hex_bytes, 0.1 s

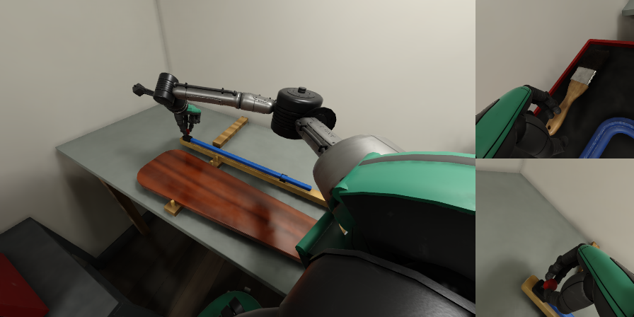R -173 350 541, -4 100 4, 21 -3 98, 12, tips 15 31 124, 24 56 126, 6 58 126, -10 43 56, -22 41 51. L -764 278 -60, 0 100 0, 64 0 -77, 37, tips 15 -21 125, 24 -72 126, 7 -73 125, -10 -40 66, -22 -39 59. Base. Head -39 36. Camera 438, 6 67 74, 100 -8 0

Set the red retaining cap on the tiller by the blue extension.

8067FF80B800800800FFF8008008008008008008008008008008008008008008008008008008008008009D5800800800800800800800800800800800800800800800800800800800800
